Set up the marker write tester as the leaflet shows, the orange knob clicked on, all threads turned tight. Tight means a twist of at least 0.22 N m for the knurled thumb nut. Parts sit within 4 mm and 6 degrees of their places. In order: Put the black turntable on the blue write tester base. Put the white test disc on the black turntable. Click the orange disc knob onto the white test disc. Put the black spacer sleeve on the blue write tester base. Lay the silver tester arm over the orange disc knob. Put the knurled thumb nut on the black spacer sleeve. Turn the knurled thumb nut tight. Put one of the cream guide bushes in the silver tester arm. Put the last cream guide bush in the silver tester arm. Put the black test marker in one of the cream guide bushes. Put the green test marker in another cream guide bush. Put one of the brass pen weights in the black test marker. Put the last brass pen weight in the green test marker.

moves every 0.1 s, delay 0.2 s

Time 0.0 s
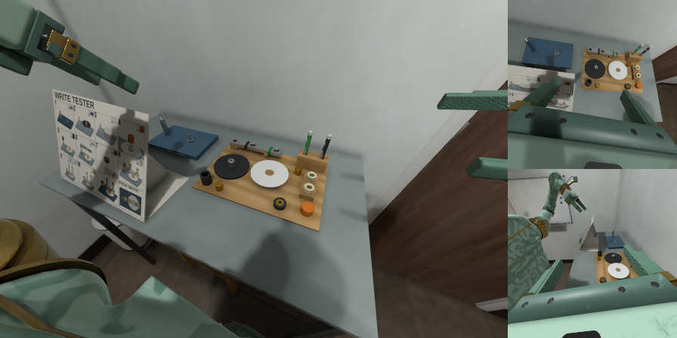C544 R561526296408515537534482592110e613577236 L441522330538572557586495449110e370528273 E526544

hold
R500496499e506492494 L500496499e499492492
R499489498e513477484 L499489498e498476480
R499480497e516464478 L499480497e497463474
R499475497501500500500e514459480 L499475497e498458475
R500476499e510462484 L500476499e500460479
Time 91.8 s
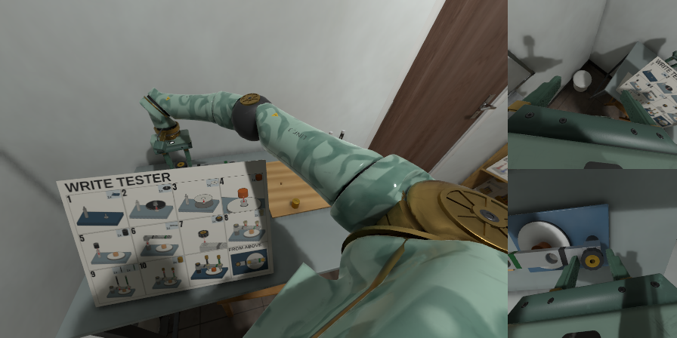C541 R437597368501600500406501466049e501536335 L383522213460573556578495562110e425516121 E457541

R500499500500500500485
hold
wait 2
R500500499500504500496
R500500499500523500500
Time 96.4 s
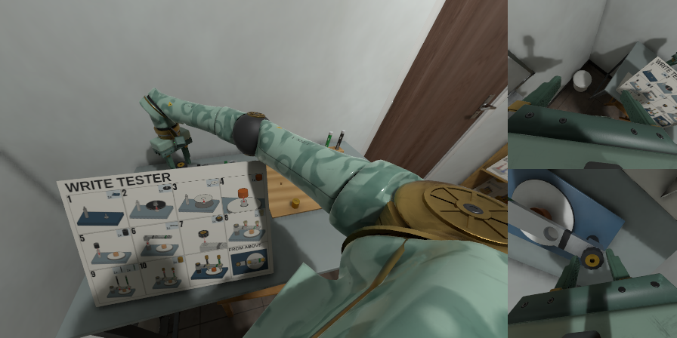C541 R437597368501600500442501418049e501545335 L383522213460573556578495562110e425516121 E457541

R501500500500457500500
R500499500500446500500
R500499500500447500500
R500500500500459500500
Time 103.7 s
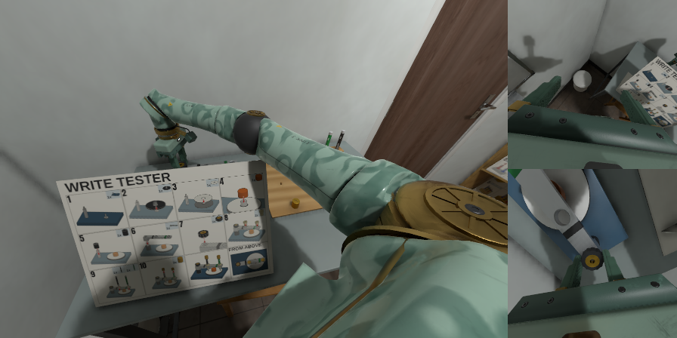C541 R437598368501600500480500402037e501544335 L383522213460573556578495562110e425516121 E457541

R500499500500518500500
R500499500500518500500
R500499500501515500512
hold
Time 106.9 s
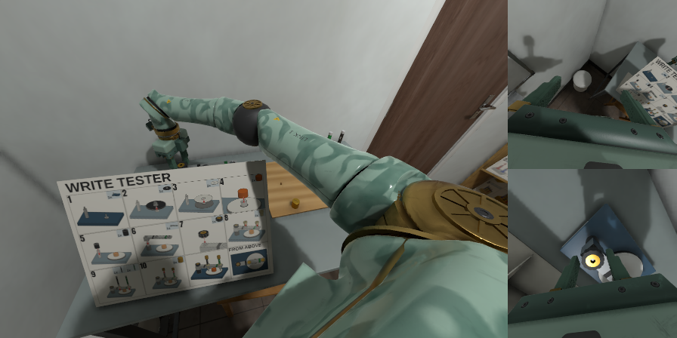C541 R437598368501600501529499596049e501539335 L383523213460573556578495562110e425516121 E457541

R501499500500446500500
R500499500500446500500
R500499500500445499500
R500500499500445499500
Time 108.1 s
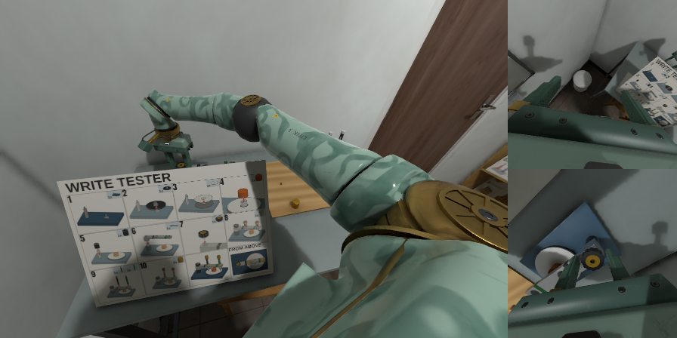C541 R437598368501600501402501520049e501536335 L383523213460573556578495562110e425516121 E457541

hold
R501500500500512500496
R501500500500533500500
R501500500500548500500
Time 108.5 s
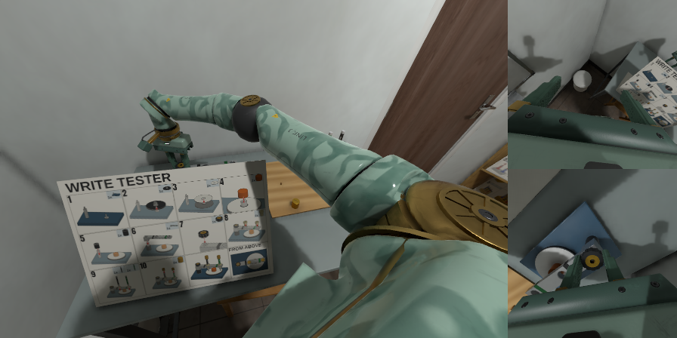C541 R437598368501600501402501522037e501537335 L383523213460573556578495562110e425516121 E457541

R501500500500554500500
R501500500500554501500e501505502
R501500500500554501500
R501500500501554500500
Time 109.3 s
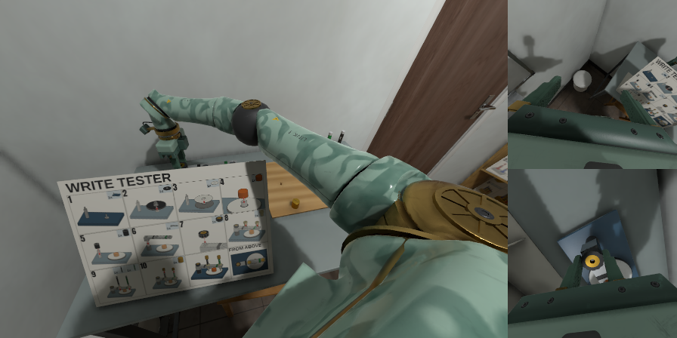C541 R437598368501600500512500599037e501539335 L383523213460573556578495562110e425516121 E457541

R501500499500555500500
R501500499500555500500
R501500499500554500500
R501499499500554500500
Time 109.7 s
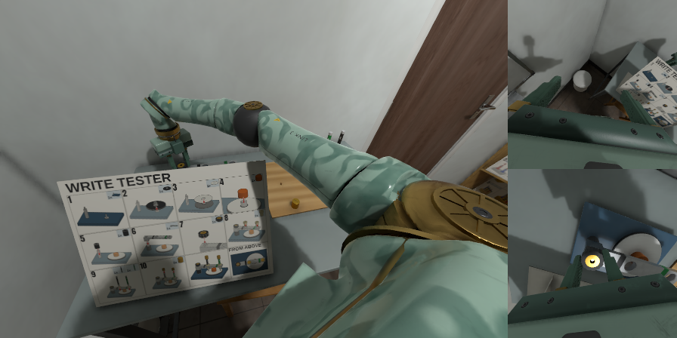C541 R437598368501600501579499562037e501540335 L383523213460573556578495562110e425516121 E457541

R501499499500555500500e500507500
R501499499500555500500
R500499499500555501500
R500499499500547501500
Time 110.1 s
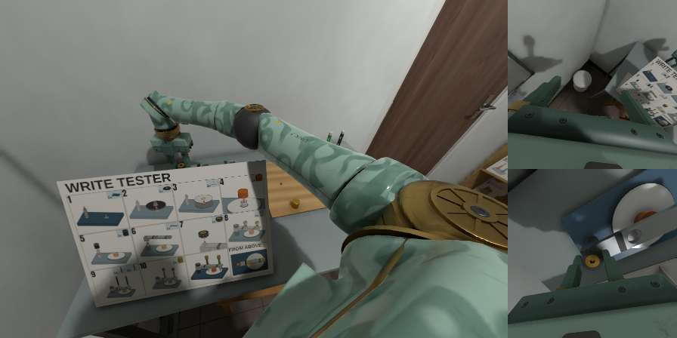C541 R437598368501600501599499488037e501541335 L383523213460573556578495562110e425516121 E457541

R500499499500533501500
R500499499500522501500
R500499499500499500500
hold
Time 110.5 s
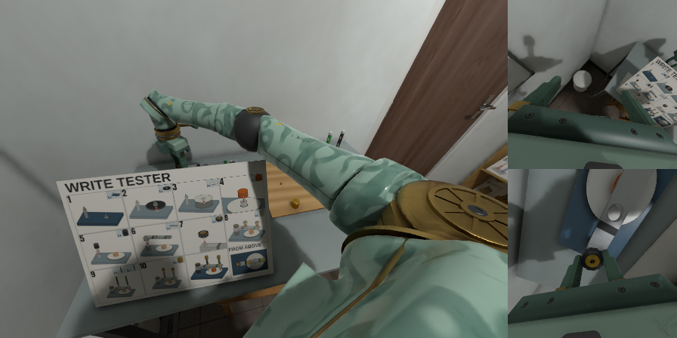C541 R437598368501600501576499435037e501542335 L383522213460573556578495562110e425516121 E457541

hold
hold
hold
R500499500500510500505
R500499500500519500500
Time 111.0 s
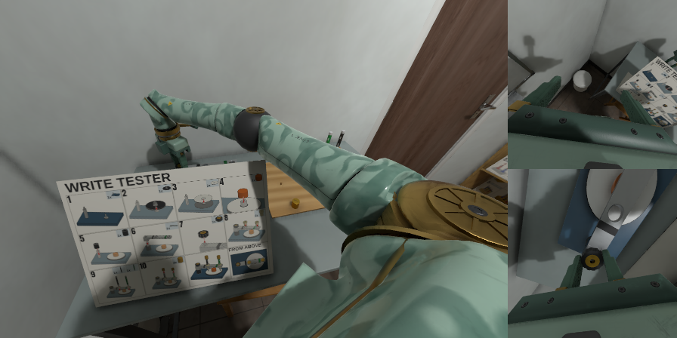C541 R437598368501600501578500438037e501542335 L383522213460573556578495562110e425516121 E457541

R500499500500521500500
R500499500500518500500
R500499500500511500500
R500499500500505500500
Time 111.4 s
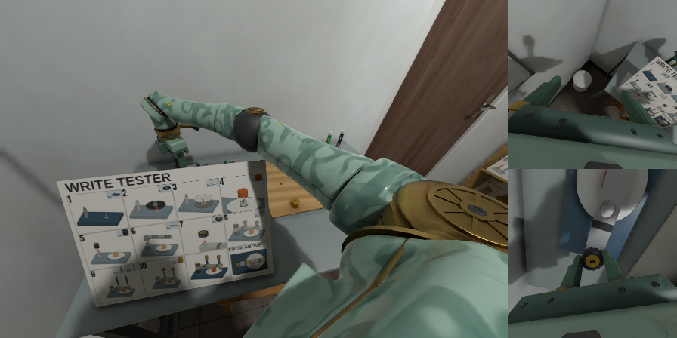C541 R437598368501600501565500424037e501543335 L383522213460572556578495562110e425516121 E457541

hold
hold
R500499500500503500500
R500499500500506500500
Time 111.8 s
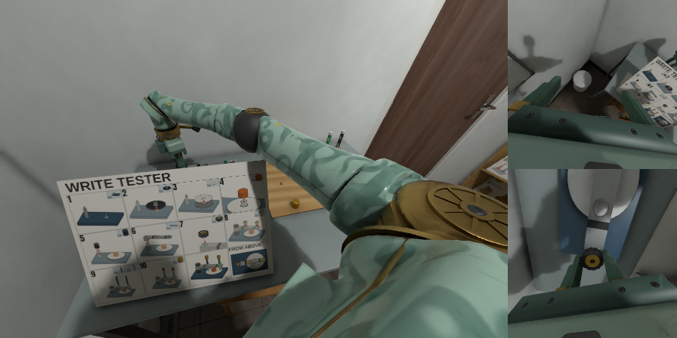C541 R437598368501600500557499418037e501543335 L383522213460573556578495562110e425516121 E457541

R500499500500507500500
R500499500500506500500
hold
hold
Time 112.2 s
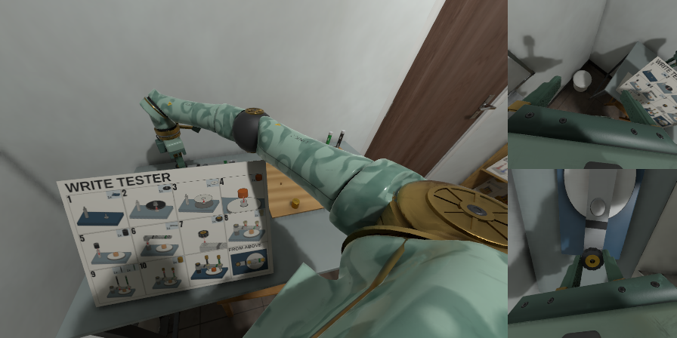C541 R437598368502600500553499415036e501543335 L383522213460573556578495562110e425516121 E457541

R500499500500504501504
R500499500500507501500
R500499500501508500500
R500499500501507500500
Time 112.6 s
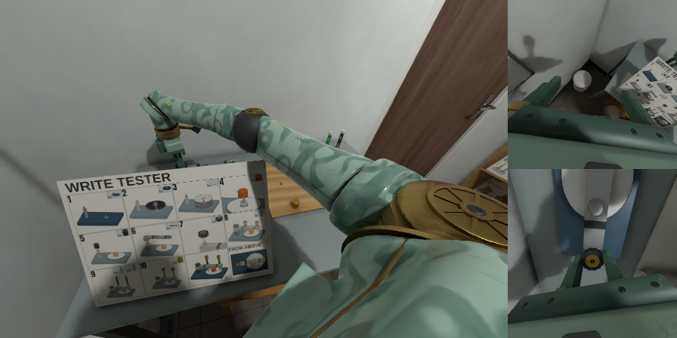C541 R437598368501600500549499413036e501543335 L383522213460573556578495562110e425516121 E457541

hold
hold
hold
hold
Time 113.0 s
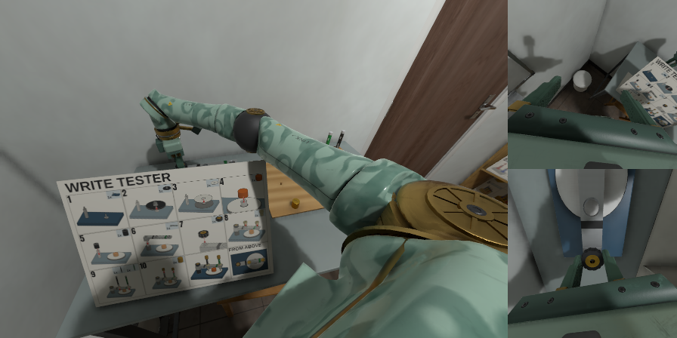C541 R437598368501600500542500409036e501543335 L383522213460573556578495562110e425516121 E457541

R500499500500501500519
hold
hold
hold
R500493500
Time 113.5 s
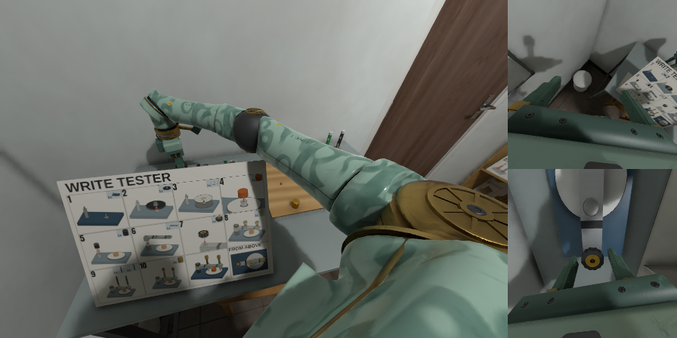C541 R437598368502600500541500409055e501543335 L383523213460573556578495562110e425516121 E457541

R501481500
R511475500501498500500
R529480501503494499500
R545491503504492498500
R554500504504490497500
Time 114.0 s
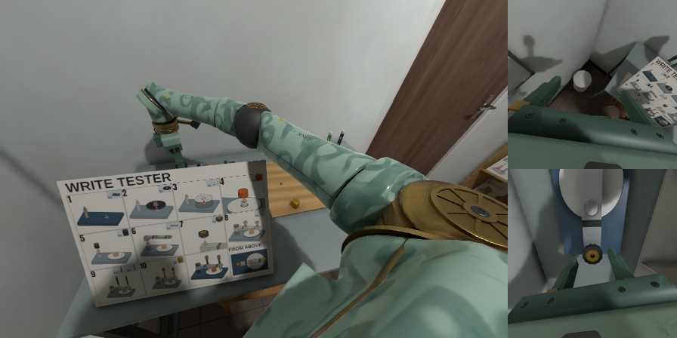C541 R439592368501600501542500409055e503540336 L383523213460573556578495562110e425516121 E457541

R557505504504489496500
R557506503505489496500
R557506503505489496500
R557507504504489496500
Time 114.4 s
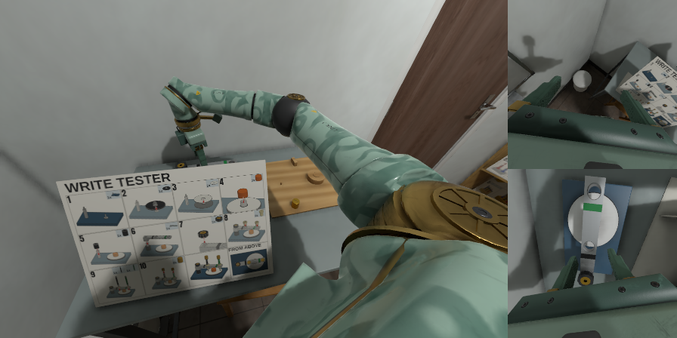C541 R456590369504600507552504415055e526539346 L383522213460572556579495562110e424516121 E457541

R557507504504489496500
R557507504505489496500
R556506503505489496500
R556506503505489496500
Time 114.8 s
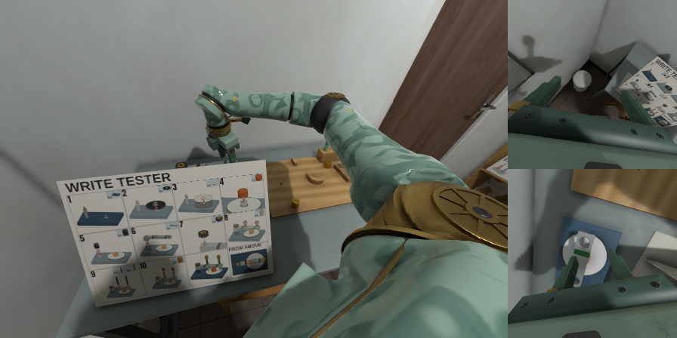C541 R482593371507598516567508426055e549539349 L383522213460572556579495562110e425516121 E457541

R556506504505489496500
R557506504504490496500
R556506504504490496500
R555507504505489496500
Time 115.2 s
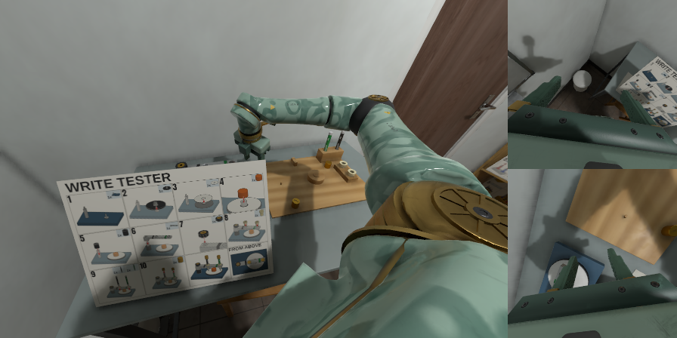C541 R505595372508596525578510438055e571540344 L383522213460573556579495562110e425516121 E457541

R555506504505489496500
R555506503505489496500
R555506503505490497500
R555506504505490497500
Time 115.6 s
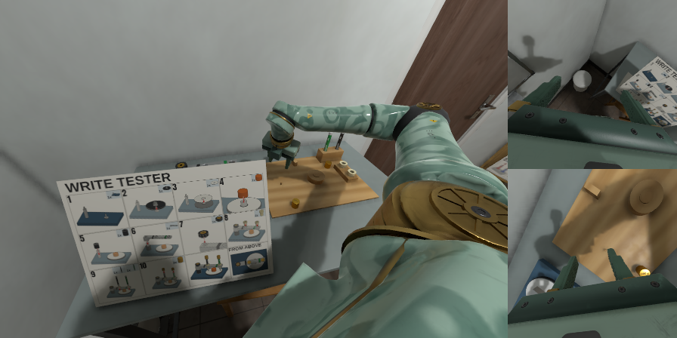C541 R525598374508594532586509450055e592540334 L383522213460573556579495562110e425516121 E457541

R555506504505489496500
R555505504505489496500
R554505503505490497500e528500454
R554505503506490497500
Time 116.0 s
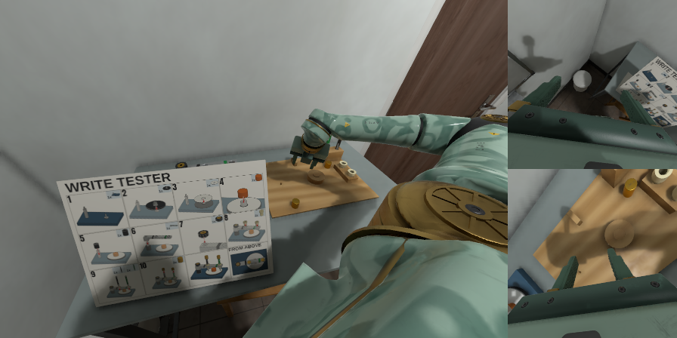C541 R551601375507591541594508467055e608540317 L383522213460572556579495562110e424516121 E457541

R555506504506489497500
R555505504505489496500
R554505503505490497500
R552505503505490497500e509502467
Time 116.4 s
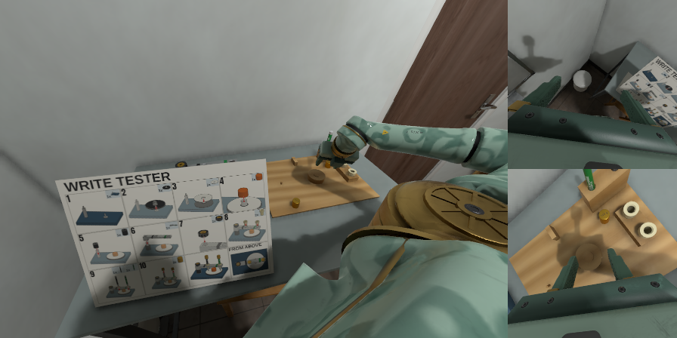C541 R574602376504587548598505482055e619538298 L383522213460573556579495562110e425516121 E457541

R547505503505491497500
R537504502504493498500
R523502501502496499500
R510500501501498499500
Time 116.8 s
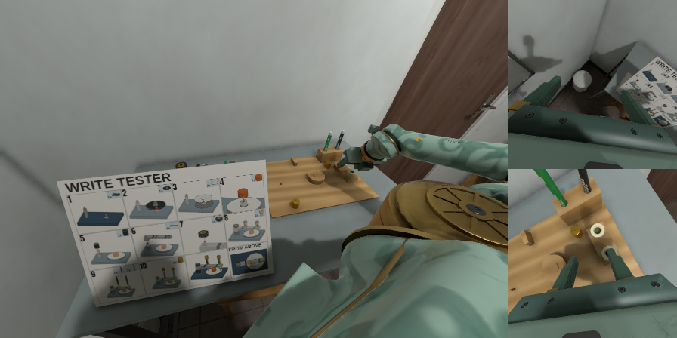C541 R595605378500584554600501497055e622539285 L383523213460572556578495562110e424516121 E457541

hold
hold
hold
R499508502
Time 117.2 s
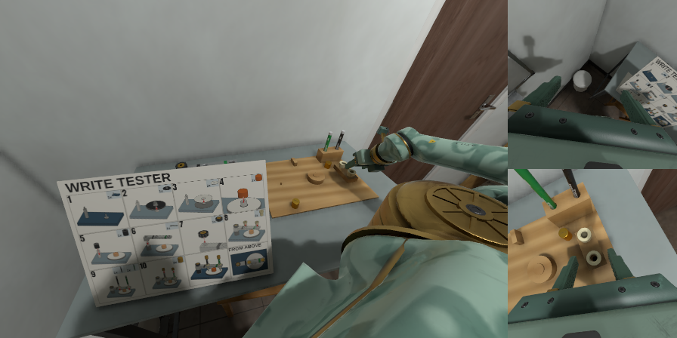C541 R601606378499583556600500502055e623539282 L383523213460572556578495562110e425516121 E457541

R499515504
R499518503
R500516501
R500510500
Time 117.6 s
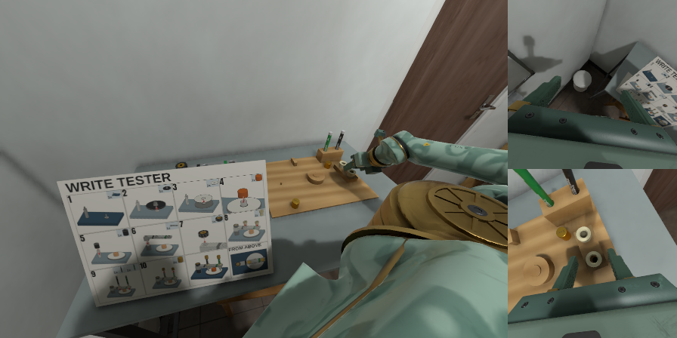C541 R601610379499583556600500502055e622540283 L383523213460573556578495562110e425516121 E457541

hold
hold
hold
R500499500500500500460
R500499500500500500460
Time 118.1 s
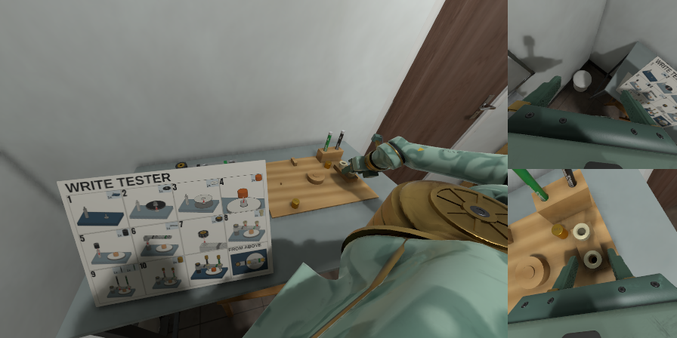C541 R601614379499583556600500502055e622542285 L383523213460572556578495562110e424516121 E457541

R500500499500500500463
hold
R500493499
R500480499e501495494
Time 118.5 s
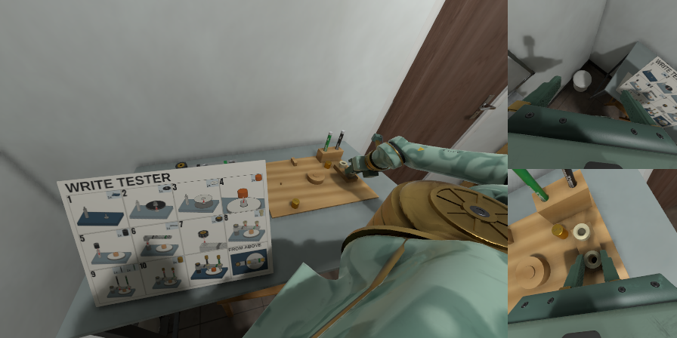C541 R601614379499583556600500502029e622541285 L383523213460572556578495562110e424516121 E457541

R495466498500499500500e501490493
R487456497500498500500e501485493
R474458497500496500500e500485498
R459469497500493500500e498490507
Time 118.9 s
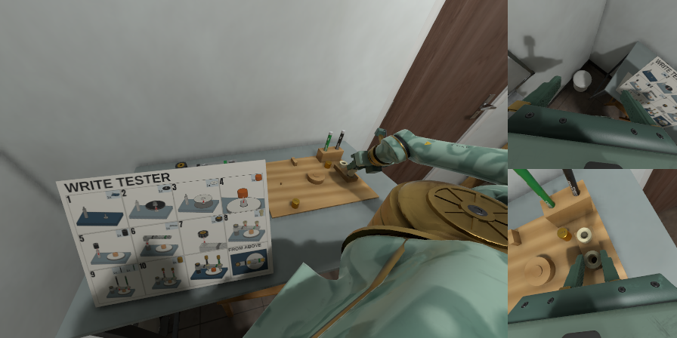C541 R601608379499583556600500502029e623539282 L383522213460573556578495562110e424516121 E457541

R447481496500491500500e497495514
R443488495500490500500e495498521
R442492494499490500500e495500524
R442493494500490501500
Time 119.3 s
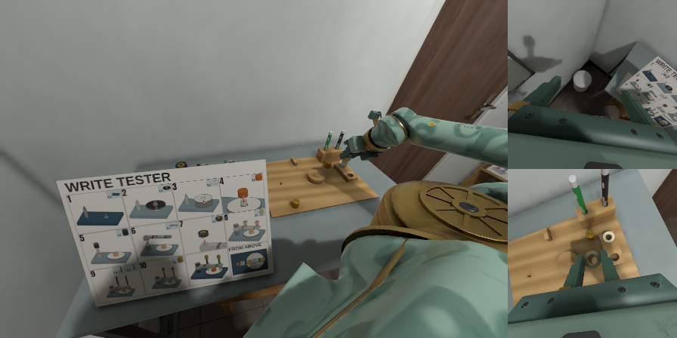C541 R585592378494583556599500511029e622534284 L383522213460573556578495562110e425516121 E457541

R441494495500490501500
R441494495500490500500
R441494494500490500500
R442493493500491500500
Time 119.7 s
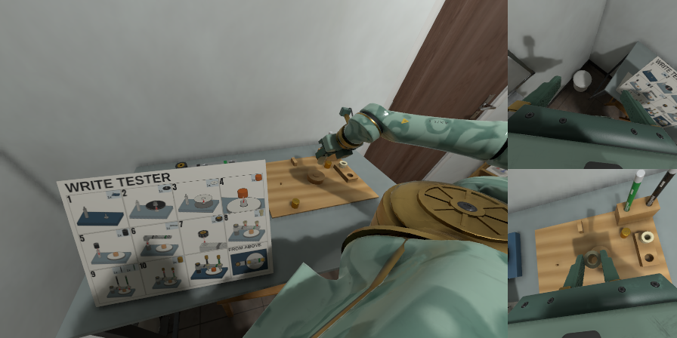C541 R561589376486583554597500524029e619535296 L383522213460572556578495562110e424516121 E457541

R443493494500491500500
R443493494500491501500
R442493494500491501500
R442493494500491500500
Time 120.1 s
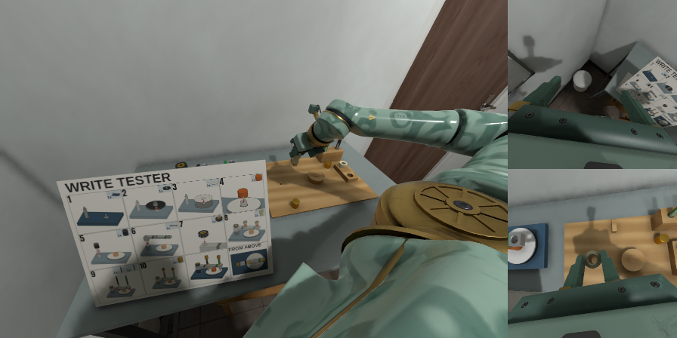C541 R536587373480583552593500537029e612536312 L383522213460572556578495562110e424516121 E457541

R442493494500491500500
R442493494500492500500
R442492494500492501500e456507533
R442493494500491501500e453503529
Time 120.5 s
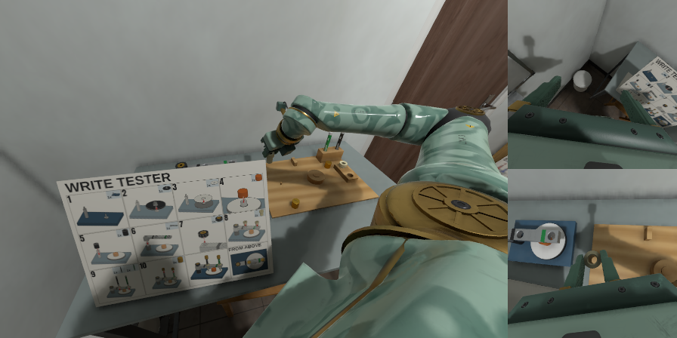C541 R512584371473583549587500549029e597540329 L383522213460573556578495562110e425516121 E457541

R443493494501491500500
R443493493501492500500
R444496493500492501500
R445501494500490501500
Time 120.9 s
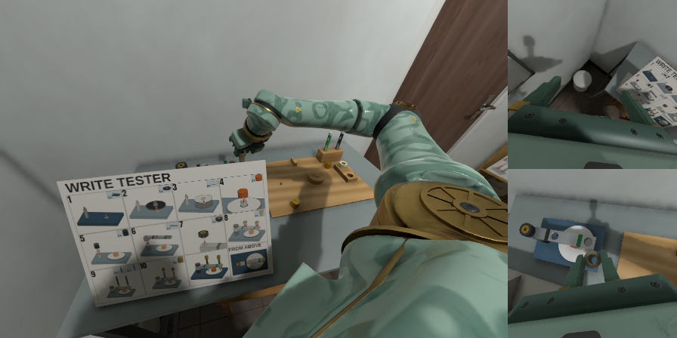C541 R488582369467583545581500559029e577542342 L383523213460573556578495562110e424516121 E457541

R457510495500491501500
R475519497500492500500
R491519499500495501500
R499511500
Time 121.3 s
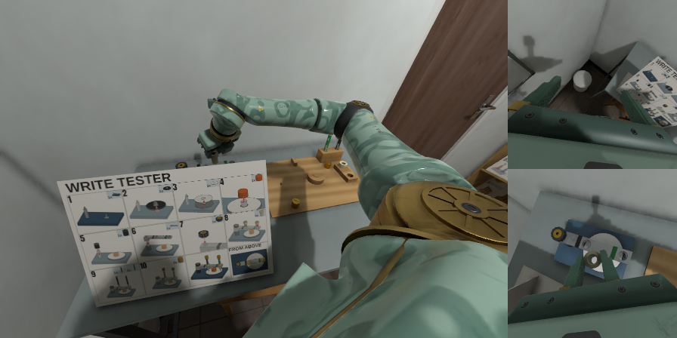C541 R468582367462583541573500568029e559544348 L383523213460573556578495562110e425516121 E457541

hold
hold
hold
R492501508501500499500
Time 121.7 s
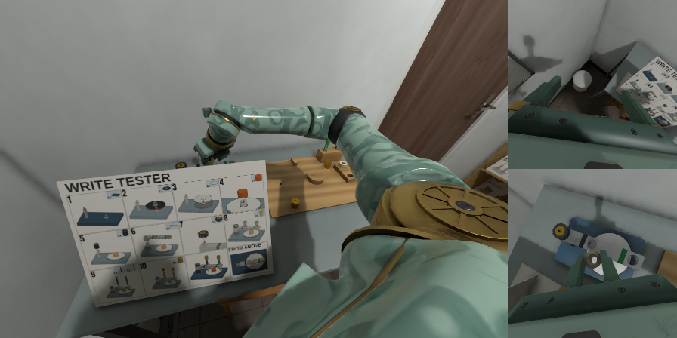C541 R463588366459583539569501572029e557547348 L383523213460572556578495562110e424516121 E457541

R484502515
R480504516
R484505513501500500500
R492503507
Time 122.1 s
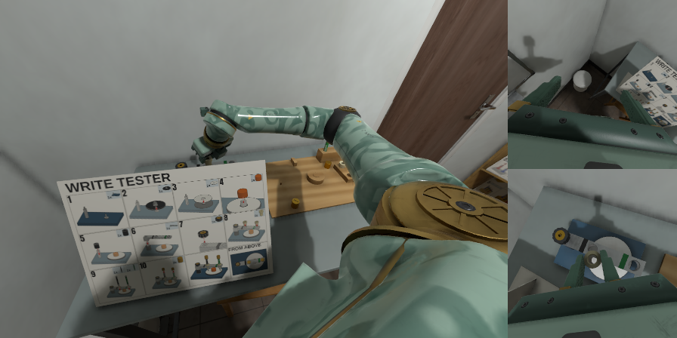C541 R461588369460583539569500572029e553547348 L383523213460572556578495562110e424516121 E457541

R498500503
R500499500
hold
hold
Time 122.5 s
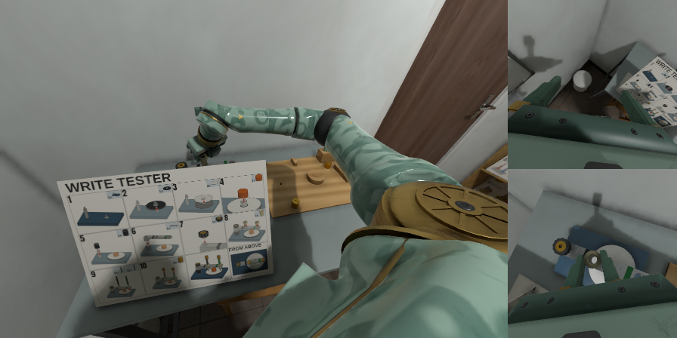C541 R456590373460583540569499572029e549548348 L383523213460573556578495562110e425516121 E457541

R500502500
R500504500
R500506500
R501506500
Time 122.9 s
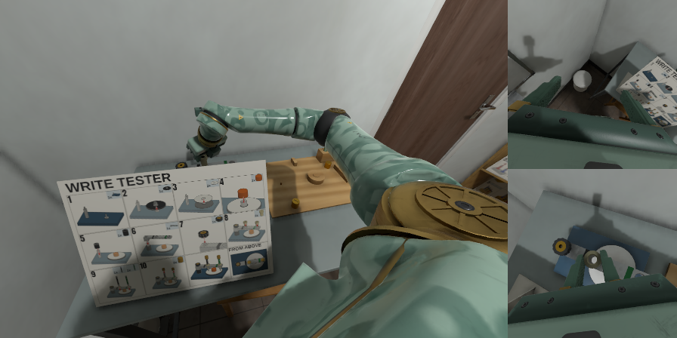C541 R456590373460583540569499572029e549548348 L383523213460573556578495562110e425516121 E457541

R501506499
R500507500
R500506500
R500505500
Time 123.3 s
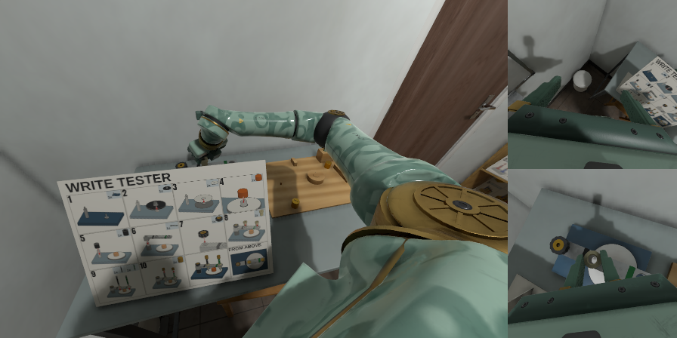C541 R456593373460583540569499572029e550549348 L383523213460572556578495562110e424516121 E457541

R500505500
R500505500
R500506500
R500506500
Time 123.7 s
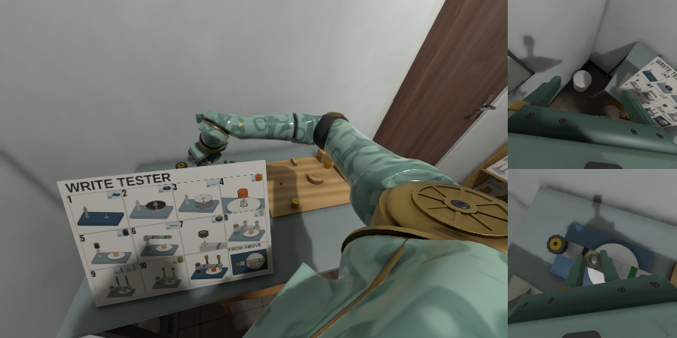C541 R456595373460583540569499572029e549550348 L383523213460572556578495562110e424516121 E457541

R500506500
R500505500
R500505500
R500505500
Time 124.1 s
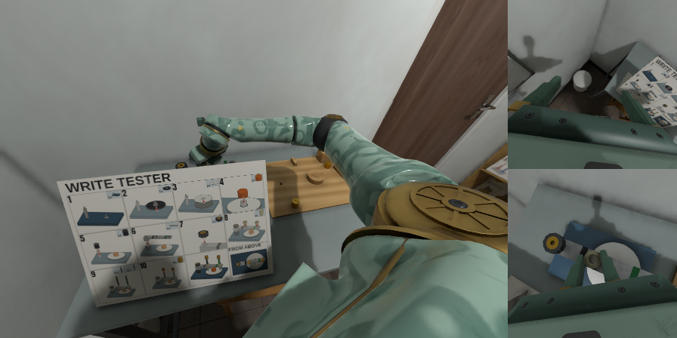C541 R456598373460583540569499572029e549552348 L383523213460572556578495562110e424516121 E457541

hold
hold
R500503500
R500501500500500499519
hold
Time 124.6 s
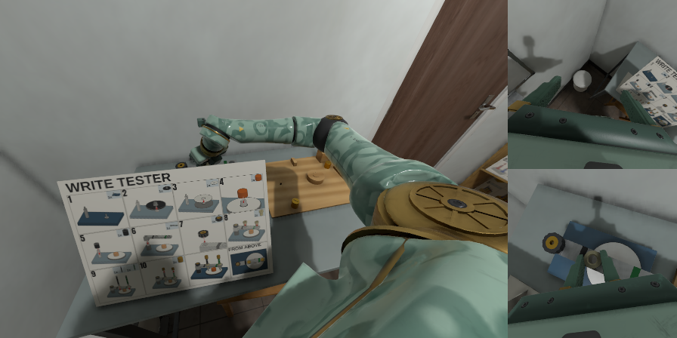C541 R455598373460582540569499572029e549552348 L383523213460572556578495562110e424516121 E457541

hold
hold
R500498499
R500487499
R504476500500500500507
